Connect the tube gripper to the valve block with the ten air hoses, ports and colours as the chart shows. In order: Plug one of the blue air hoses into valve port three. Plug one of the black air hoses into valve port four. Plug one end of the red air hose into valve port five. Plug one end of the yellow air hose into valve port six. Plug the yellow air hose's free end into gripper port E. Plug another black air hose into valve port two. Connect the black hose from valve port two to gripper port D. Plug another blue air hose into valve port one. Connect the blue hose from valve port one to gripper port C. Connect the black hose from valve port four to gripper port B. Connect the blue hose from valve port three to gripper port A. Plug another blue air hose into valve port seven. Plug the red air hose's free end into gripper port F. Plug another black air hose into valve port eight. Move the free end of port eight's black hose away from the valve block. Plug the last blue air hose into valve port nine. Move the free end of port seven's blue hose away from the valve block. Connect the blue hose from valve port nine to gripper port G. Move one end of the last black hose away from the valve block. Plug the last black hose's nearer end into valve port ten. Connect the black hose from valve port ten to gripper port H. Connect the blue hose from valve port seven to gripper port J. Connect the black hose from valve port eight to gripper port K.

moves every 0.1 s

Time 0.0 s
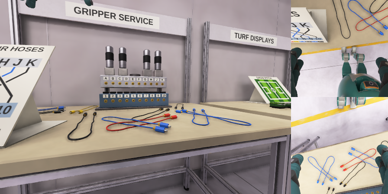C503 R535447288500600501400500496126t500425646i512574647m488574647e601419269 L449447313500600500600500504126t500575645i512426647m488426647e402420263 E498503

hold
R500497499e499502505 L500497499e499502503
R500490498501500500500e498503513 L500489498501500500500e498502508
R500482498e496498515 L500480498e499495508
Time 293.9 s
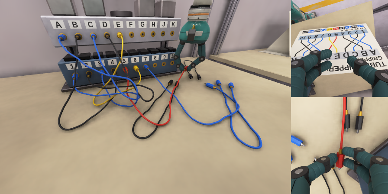C535 R540534344501600504407500537008t500488643i512513645m488513645e596455300 L383460222500600500400500494026t500522646i512479647m488479647e385437155 E480535

R487456471500488501500e511475490
R485456466500487501500t500510496i500492497m500492497e509475490
R483456465500486501500t500512495i500490496m500490497e508478490
R482456465500485501500t500514494i500489496m500489496e505480491
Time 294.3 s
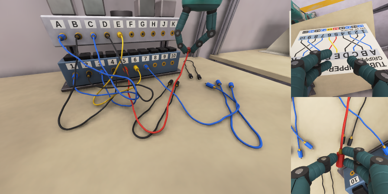C535 R533514330498600505402497517007t500489643i512513645m488513645e601444295 L383460222500600500400500494026t500522646i512479647m488479647e385437155 E480535

R481457466499485501500t500514493i500488495m500488495e501482493
R477459469499483502500t500514493e496483496
R472462475499481502500
R468473487499481501500t500512495i500489496m500490496
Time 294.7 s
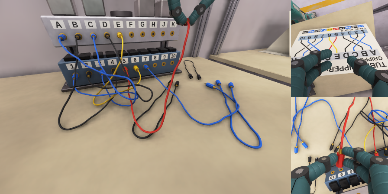C535 R523497317495600504401495490007t500489643i512513645m488513645e599437294 L383460222500600500400500494026t500522646i512479647m488479647e385437155 E480535

R465484500499482502500t500510496i500491497m500491497
R462499516499483502500t500509496i500492497m500492497
R461511528499484502500
R462518534500486501500t500511496i500491497m500491497e458514516
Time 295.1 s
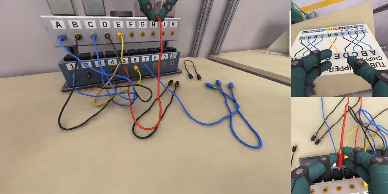C535 R506498325492600500406493466007t500488644i512513646m488513645e584439300 L383460222500600500400500494026t500522646i512479647m488479647e385437155 E480535

R464520536500488501500t500512494i500489496m500489496e458514513
R472520535501491501500t500514493i500488495m500488495
R480522532501495501500t500515493i500487495m500487495
R488516526
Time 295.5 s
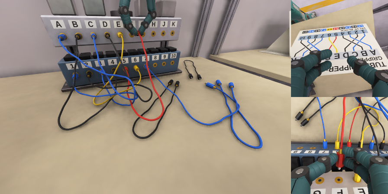C535 R494506339491600499411492455007t500489644i512512646m488513646e568446305 L383460222500600500400500494026t500522646i512479647m488479647e385437155 E480535

R494511518
R497506509t500513494i500489496m500489496
Rt500510496i500491497m500491497
hold
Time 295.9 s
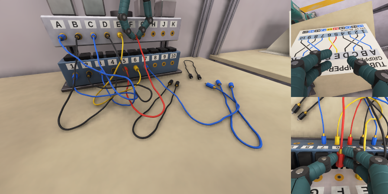C535 R493508342491600500411492455007t500488644i512512646m488513646e564448306 L383460222500600500400500494026t500522646i512479647m488479647e385437155 E480535

hold
hold
R499499504500499500500
R497499507499498500500
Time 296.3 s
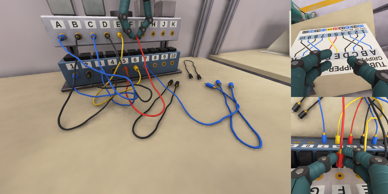C535 R493508343491600500411492454007t500488644i512512646m488513646e563448306 L383460222500600500400500494026t500522646i512479647m488479647e385437155 E480535

R496499508499498500500
R497499508
R498499507500499500500
R498499505
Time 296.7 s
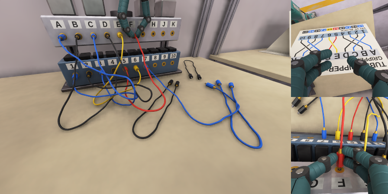C535 R491508346491600498412491453007t500489644i512512646m488513646e560449306 L383460222500600500400500494026t500522646i512479647m488479647e385437155 E480535

R498500505
R498499507t500512495i500490496m500490496
R498499508t500513494i500489495m500488495
R498499509t500515493i500487495m500487495
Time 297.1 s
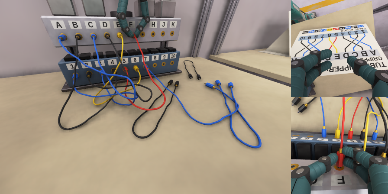C535 R491507348491600498413491452007t500489644i512512646m488513646e557450306 L383460222500600500400500494026t500522646i512479647m488479647e385437155 E480535

R498499510t500516492i500486494m500486494
R497499512
R497499513
R497499512
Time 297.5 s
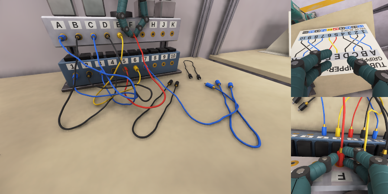C535 R490507349492600497413491452006t500490644i512513646m488513646e555451306 L383460222500600500400500494026t500522646i512479647m488479647e384437155 E480535

R497498512
R497498512
hold
hold
hold
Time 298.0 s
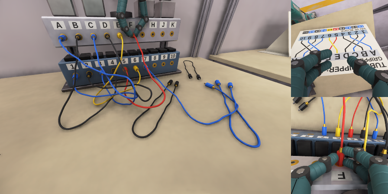C535 R490507350492600497413491452006t500490644i512513646m488513646e553451306 L383460222500600500400500494026t500522646i512479647m488479647e384437156 E480535

R499499508
R500500503
R500501500e508494500
R501502497t500515493
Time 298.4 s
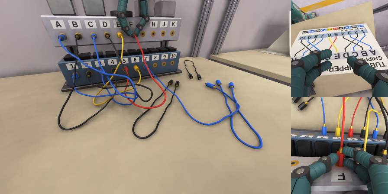C535 R491507349491600498413491452006t500490644i512512646m488513646e556449306 L383460222500600500400500494026t500522646i512479647m488479647e385436155 E480535

R501502497t500509495i500491496m500491496
Rt500499499i500500499m500499499
Rt500492502i500506501m500505501
Rt500491502i500507501m500506501
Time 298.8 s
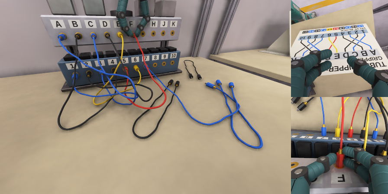C535 R491507348491600499412491453013t500485645i512515646m488515646e558449306 L383460222500600500400500494026t500522646i512479647m488479647e385436155 E480535

Rt500491502m500506501
Rt500496500m500503500
Rt500499500i500501500m500501500
Rt500501500
R500499500
R500498499
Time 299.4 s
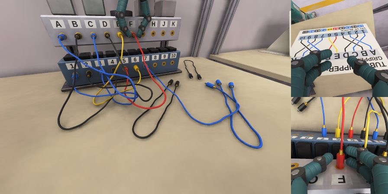C535 R491507348491600499412491453022t500480646i512519647m488519646e558449306 L383460222500600500400500494026t500522646i512479647m488479647e385436155 E480535

R502493494
R505488489500501500500
R511484482500503500500
R519484479500507499500
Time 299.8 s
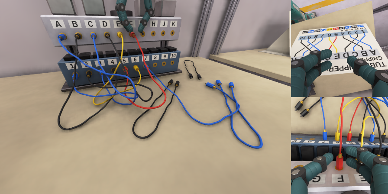C535 R493502343491600499411491454022t500480646i512519647m488519646e563446305 L383460222500600500400500494026t500522646i512479647m488479647e385436155 E480535

R531492485500515498500
R541503493499523498500t500499500i500501500m500501500e538492494
R549514500499530498500e540496492
R552519503499534497500t500498500i500502500m500502500
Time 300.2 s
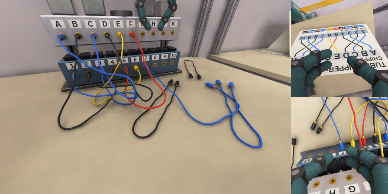C535 R510503340494600502401494485023t500480646i512519647m488519646e580442303 L383460222500600500400500494026t500522646i512479647m488479647e385436155 E480535

R545523502498534497500
R534525500498531497500i500501500
R519521499499523498500
R508517498499515499500
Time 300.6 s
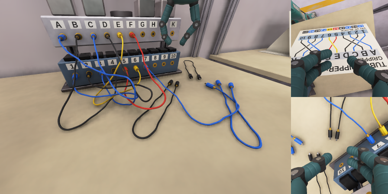C535 R526513340498600502405498530025t500478646i512521647m488521646e590445300 L383460222500600500400500494026t500522646i512479647m488479647e385437155 E480535

R502518498499512499500
R501522498499512499500
R500531497499511499500e496508504
R499537498500510499500
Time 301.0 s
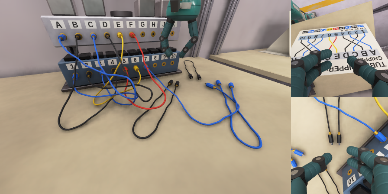C535 R526523339500600500412500547026t500478646i512521647m488521646e589448301 L383460222500600500400500494026t500522646i512479647m488479647e385437155 E480535

R499531499
R500520500500502500500
R500511499
hold
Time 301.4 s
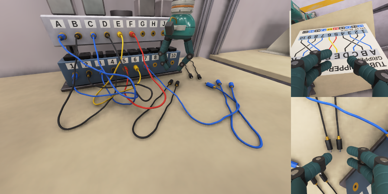C535 R526533339500600500415500552026t500478646i512521647m488521646e588452303 L383460222500600500400500494026t500522646i512479647m488479647e385436155 E480535

R500500500
hold
Rt500505500i500495500m500496500
hold
Rt500505500i500495500m500495500
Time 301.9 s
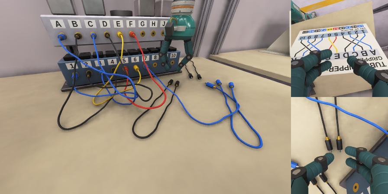C535 R526533339500600500414500552018t500482646i512517647m488518646e588452303 L383460222500600500400500494026t500522646i512479647m488479647e385436155 E480535

Rt500505500i500494500m500495500
Rt500505500i500495500m500495500
Rt500505500i500495500m500495500
Rt500501500i500499500m500499500
Rt500504498i500496498m500497499
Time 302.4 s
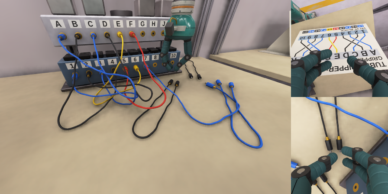C535 R526533339500600500414500552005t500489645i512510646m488512646e588452303 L383460222500600500400500494026t500522646i512479647m488479647e385436155 E480535

Rt500501500i500499500m500498500
Rt500504499i500497499m500498499
R500501500t500506498i500495499m500496499
R500506499500499500500t500499500i500500501m500499500
R499512499500498500500t500497501i500502501m500500501
R498519498500497500500
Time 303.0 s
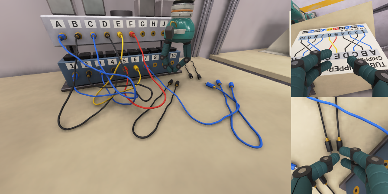C535 R526536338500600500414500550001t500491644i512509647m488509646e588454303 L383460222500600500400500494026t500522646i512479647m488479647e385436155 E480535

R499524498500497500500
R500521498500498500500
R499514499
R496506501
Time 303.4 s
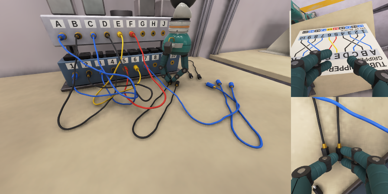C535 R526544338500600500412500548004t500489645i512510647m488510647e587458304 L383460222500600500400500494026t500522646i512479647m488479647e385436155 E480535

R494502501
R492501501
R492499501t500495500i500504500m500504500
R496492502t500491500i500508500m500508500e496493500
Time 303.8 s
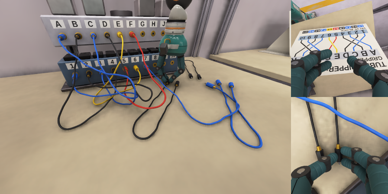C535 R523544338500600500412500548006t500488645i512511647m488511647e584459305 L383460222500600500400500494026t500522646i512479647m488479647e385436155 E480535

R499483503t500494500i500504500m500504500
R501478503t500492500i500508500m500508500
R502481502t500495500m500506500
R501488501
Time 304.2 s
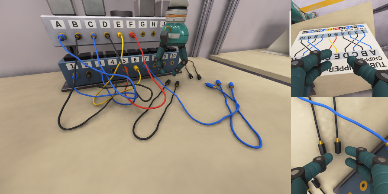C535 R523537339500600500412500548023t500478645i512519647m488519647e585454304 L383460222500600500400500494026t500522646i512479647m488479647e385437155 E480535

Rt500499500
hold
Ri500501500
R500501500
R500506498
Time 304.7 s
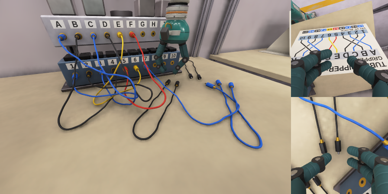C535 R523536339500600500412500548027t500477645i512521647m488521647e585454304 L383460222500600500400500494026t500522646i512479647m488479647e385437155 E480535

R499513496i500499500
R499520495500499500500t500504499i500496499m500497499
R499525495t500503500i500497500m500497500
R500522496t500503499i500497499m500497499
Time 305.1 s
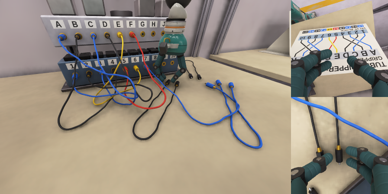C535 R522545337500600500412500547022t500480645i512519646m488519646e584458305 L383460222500600500400500494026t500522646i512479647m488479647e385437155 E480535

R500515498t500509497i500493498m500492498
R500508500t500502500i500498500m500498500
Rt500506498i500495499m500496499
R502505499t500510497i500492498m500493498
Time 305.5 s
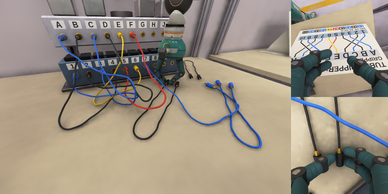C535 R522547337499600501412499547012t500486643i512515645m488515645e584460305 L383460222500600500400500494026t500522646i512479647m488479647e385437155 E480535

Rt500515494i500488496m500489496
hold
Ri500489497m500489497
hold
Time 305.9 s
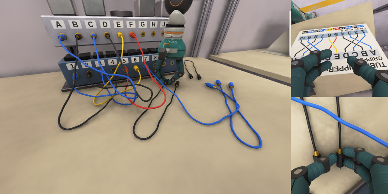C535 R522547337499600501412499547008t500488643i512513645m488513645e584460305 L383460222500600500400500494026t500522646i512479647m488479647e385437155 E480535

Ri500488497
Ri500488496m500489496
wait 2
R502496499499500499500e499494500
R502487499
R500476500500497500500t500511496i500490497m500491497
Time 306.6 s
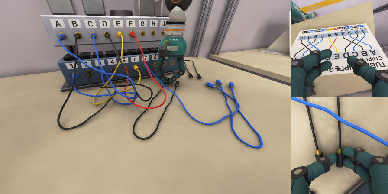C535 R522544337500600500412500547008t500487643i512513645m488513645e584458305 L383460222500600500400500494026t500522646i512479647m488479647e385436155 E480535

R500473500500493500500t500508497i500493498m500493498
R500481499500488500500
R498489499500482501500
R498490498500476502500t500509497i500492497
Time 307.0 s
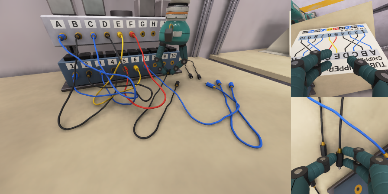C535 R522536337499600500405499530009t500487644i512513646m488513645e586454304 L383460222500600500400500494026t500522646i512479647m488479647e385436155 E480535

R497488497500472502500
R497488497500474502500e502494498
R497490497499480501500
R497490497499483501500t500510496i500491497m500492498
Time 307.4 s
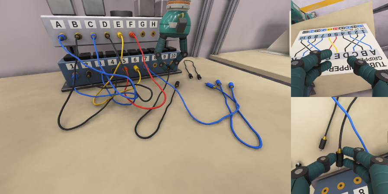C535 R521531335496600499400496493009t500487644i512513646m488513645e587452303 L383460222500600500400500494026t500522646i512479647m488479647e385437155 E480535

R496492498499483501500
R495494502500480502500
R494498505500478502500
R493507511499483501500
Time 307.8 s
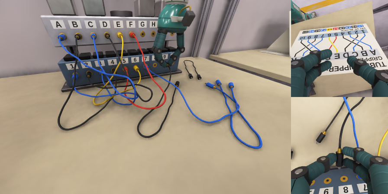C535 R519528336494600498407494464008t500487644i512513646m488512646e587453303 L383460222500600500400500494026t500522646i512479647m488479647e385437155 E480535

R492516515499489500500
R493518516500495500500
R495515513
R498509507
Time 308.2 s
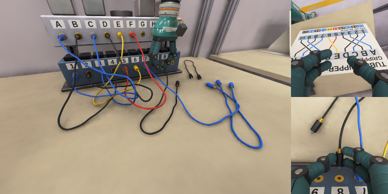C535 R516535342495600496411493455008t500487644i512513646m488512646e581459305 L383460222500600500400500494026t500522646i512479647m488479647e385437155 E480535

hold
hold
hold
R498499503500501500500e498496500
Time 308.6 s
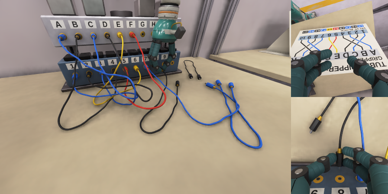C535 R516536343495600496411494456008t500487644i512513646m488512646e580459306 L383460222500600500400500494026t500522646i512479647m488479647e385437155 E480535

R497498505500502501500
R496497506501502501500
R496497506501503501500
R497498506
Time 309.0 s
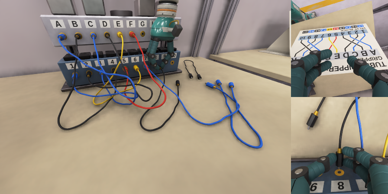C535 R514534345493600498409493459008t500487644i512513646m488512646e579458306 L383460222500600500400500494026t500522646i512479647m488479647e385436155 E480535

R498500505
R498501505
R498500505
R498500505
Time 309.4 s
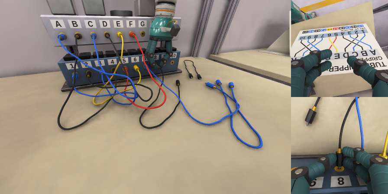C535 R513534347493600497409493459008t500487644i512513646m488512646e577459306 L383460222500600500400500494026t500522646i512479647m488479647e385436155 E480535

R498499506
R498499507t500512495i500489496m500490496
R498499508t500514493i500488495m500489495
R497499509t500516493i500486495m500487495
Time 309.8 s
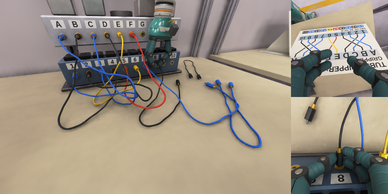C535 R512534349493600496409493459008t500487644i512513646m488512646e575460307 L383460222500600500400500494026t500522646i512479647m488479647e385437155 E480535

R497499510501500500500
R497499512
R497498513
R497498512
